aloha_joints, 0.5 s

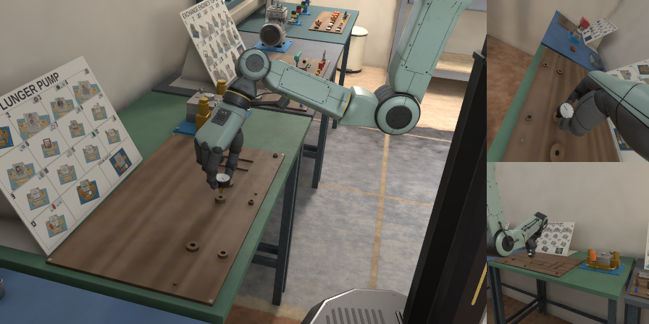R joints 2 3 107 30 -87 -52, 527 98 870, 0 0 -100, 58 82 0, 18, tips 19 30 148, 20 81 150, 8 53 77, -13 50 69. Torso joints 710. Base. Camera 496 1088 1458, -2 -88 -48, -100 -1 6
[0.033, 0.049, 1.867, 0.525, -1.527, -0.905, 0.16, 0.019, 0.030, 0.148, 0.020, 0.081, 0.150, 0.008, 0.053, 0.077, -0.013, 0.050, 0.069, 0.710, 0.000, 0.000, 0.000]

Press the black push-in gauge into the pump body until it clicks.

[0.092, 0.088, 1.926, 0.548, -1.639, -0.902, 0.03, 0.022, 0.060, 0.138, 0.025, 0.050, 0.139, 0.008, 0.054, 0.076, -0.013, 0.051, 0.067, 0.710, 0.000, 0.000, 0.000]
